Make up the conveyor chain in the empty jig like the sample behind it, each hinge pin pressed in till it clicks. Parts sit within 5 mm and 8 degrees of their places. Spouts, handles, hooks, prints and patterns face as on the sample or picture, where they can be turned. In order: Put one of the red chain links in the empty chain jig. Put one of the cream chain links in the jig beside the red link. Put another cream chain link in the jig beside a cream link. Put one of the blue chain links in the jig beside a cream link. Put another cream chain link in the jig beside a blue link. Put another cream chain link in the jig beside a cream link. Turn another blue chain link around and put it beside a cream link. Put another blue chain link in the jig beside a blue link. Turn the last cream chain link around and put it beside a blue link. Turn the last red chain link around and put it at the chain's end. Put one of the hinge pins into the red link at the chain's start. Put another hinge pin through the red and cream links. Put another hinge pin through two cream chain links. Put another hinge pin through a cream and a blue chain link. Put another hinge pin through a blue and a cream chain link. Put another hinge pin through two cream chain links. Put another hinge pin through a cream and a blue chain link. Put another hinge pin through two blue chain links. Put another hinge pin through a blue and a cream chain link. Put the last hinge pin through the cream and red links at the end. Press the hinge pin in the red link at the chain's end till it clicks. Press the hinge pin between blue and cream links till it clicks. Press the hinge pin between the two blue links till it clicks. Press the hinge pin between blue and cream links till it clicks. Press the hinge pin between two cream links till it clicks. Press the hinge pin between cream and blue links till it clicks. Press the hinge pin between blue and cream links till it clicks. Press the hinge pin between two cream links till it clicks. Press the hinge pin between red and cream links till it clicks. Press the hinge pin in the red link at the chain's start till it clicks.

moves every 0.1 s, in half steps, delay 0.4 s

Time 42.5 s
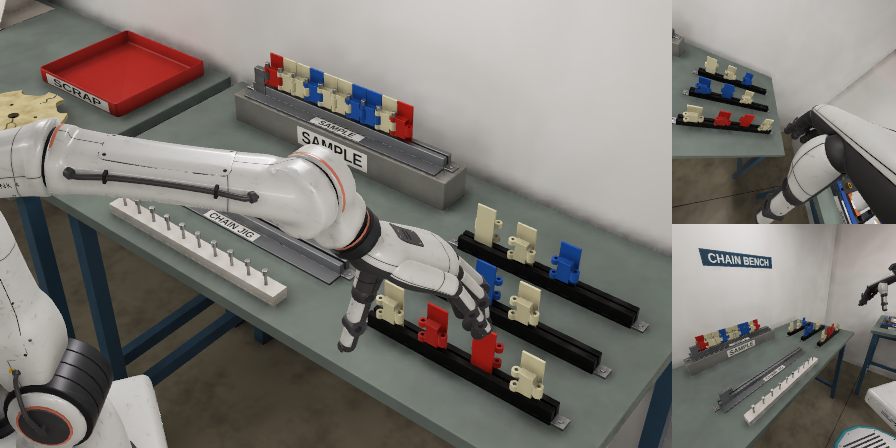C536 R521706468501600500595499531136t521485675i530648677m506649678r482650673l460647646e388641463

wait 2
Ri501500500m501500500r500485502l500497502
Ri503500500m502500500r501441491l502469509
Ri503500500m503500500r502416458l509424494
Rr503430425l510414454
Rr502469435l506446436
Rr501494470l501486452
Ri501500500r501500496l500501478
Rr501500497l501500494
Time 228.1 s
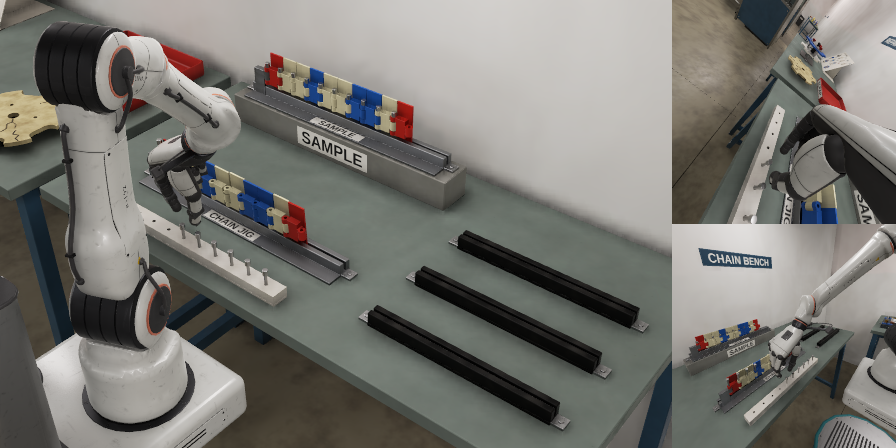C536 R425755603507599508432499574020t521537677i522596678m509561605r486557593l470556584e423628499

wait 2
R497504494t501506500i500495500
R493510492
R491518491t501506500i500495500
R493522492t500505500i500495500
R497520494t500505500i500495500
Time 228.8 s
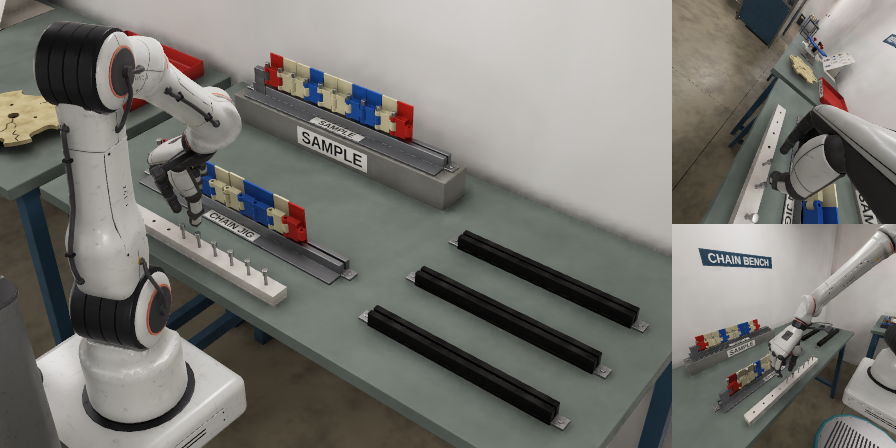C536 R425755603508599507432500574020t521537677i522596678m509561605r486557594l470556585e423628499

R500514496t499505500i500495500
R501506498t499505500i500495500
Rt500505500i501495500
R501498498t500505500i501495500
Rt500505500i500495500
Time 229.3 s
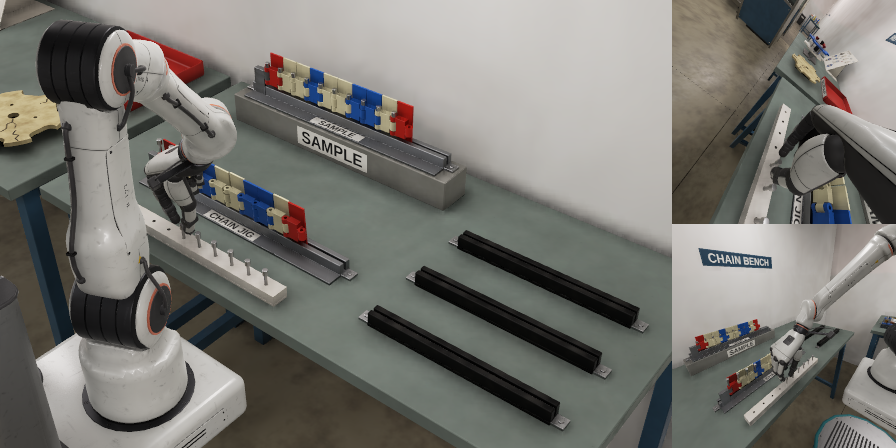C536 R424760601508599507432500574008t522546677i522589678m509561605r486557594l470556585e424628501

Rt500503500i500497500
Rt501504498i501496498m500500499r500500499l501500499
Rt501507497i501492497m500500496r500500496l501500496
Rt501508497m500499495
R501494498m500500495r500500496l501501496
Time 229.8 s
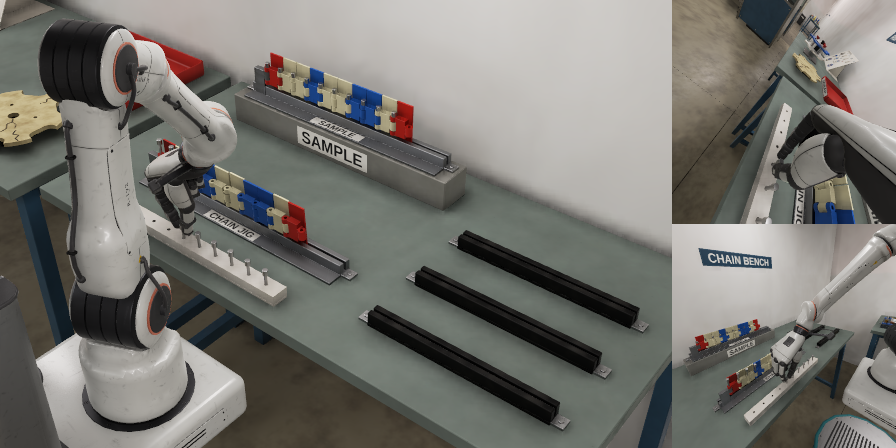C536 R424761601507599507432500574000t521553677i523582679m509561605r486557594l470556585e424628502

R501486498m500500495r500500496l501501496
R501474498i501493498m500500495r500500496
R502466501m500500496r499501496l500501497
R505458507m500500496r499501496l500501497
R508456518501500498500m500500496r500501496l500501497
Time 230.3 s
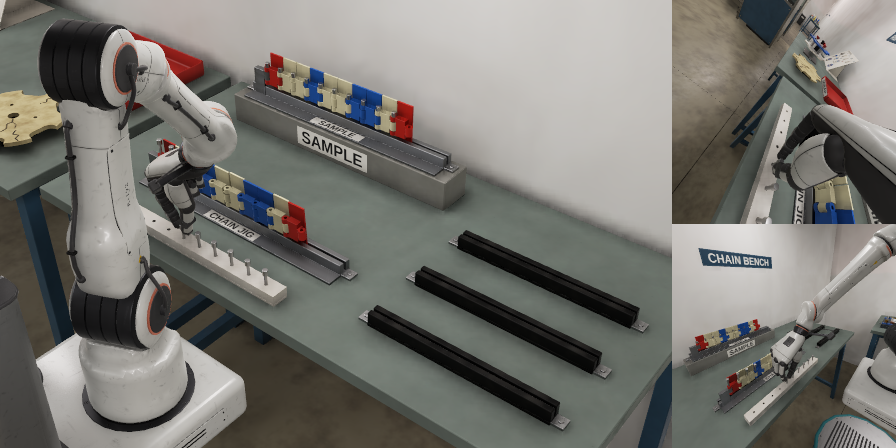C536 R424761601507599507432500574000t521554676i523581678m509561601r486557590l470556581e424628501

R517456536504500497500m500500496r500501496l500501497
R523460554505500496500m500501496l500501497
R531466569505500496500
R533472577505500496500m500502498r499502499l500501499
R531476573507500495500
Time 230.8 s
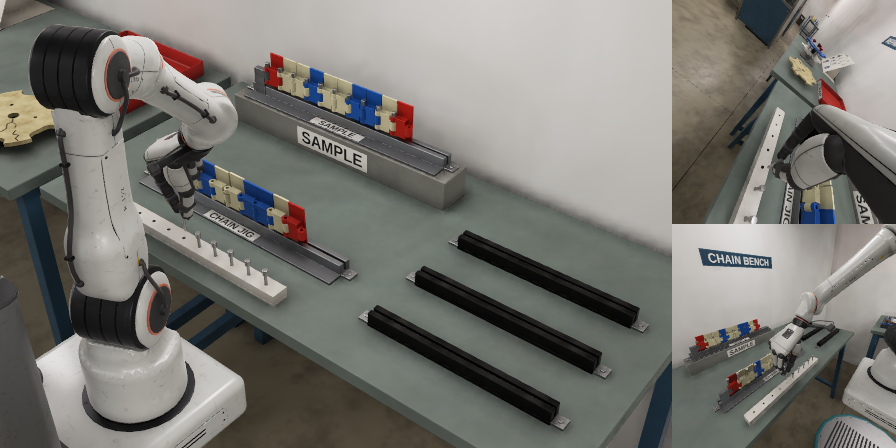C536 R425751603508599508432500574000t521553676i523581678m510562594r486558583l470558575e422628496

R525482559507500495500
R518486539r500502499
R512492525505500498500
R506494510
hold
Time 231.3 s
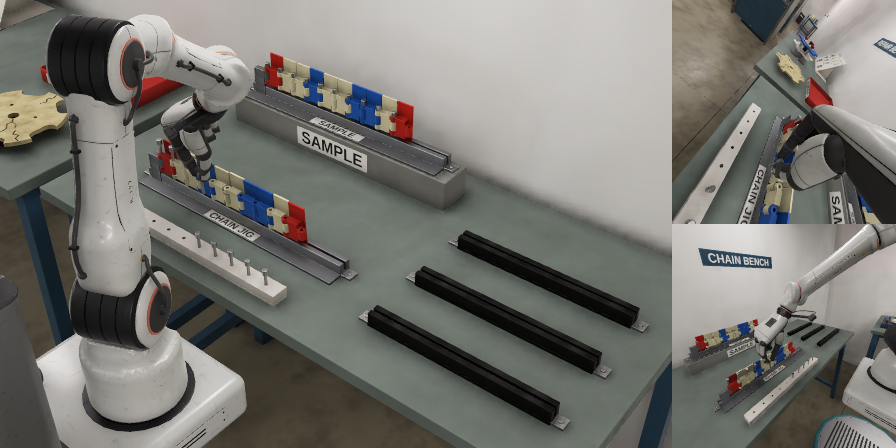C536 R432743622512599511432500574000t521554676i523581678m510564590r486560580l469560572e426629507

hold
hold
R501500498
hold
hold
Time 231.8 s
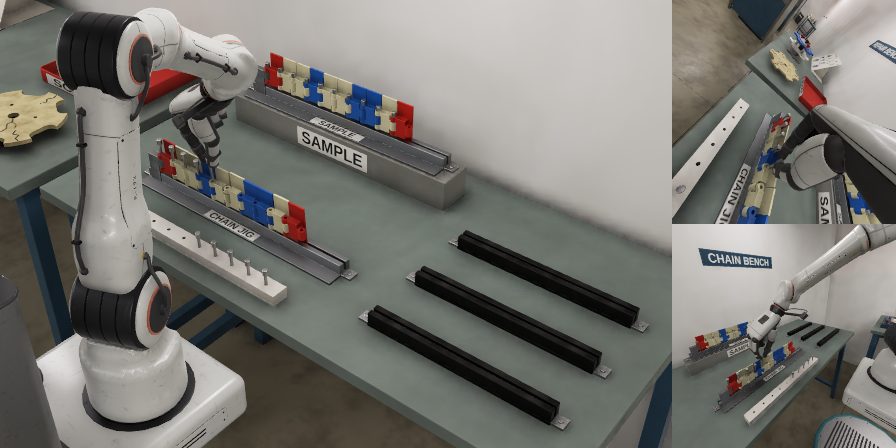C536 R435741628513598514432499573000t521554676i523581678m510564590r486561579l469560572e427630511

hold
R500498496503500499500
R499502493506500501500
R498504495506498501500
R501504498
R501506503
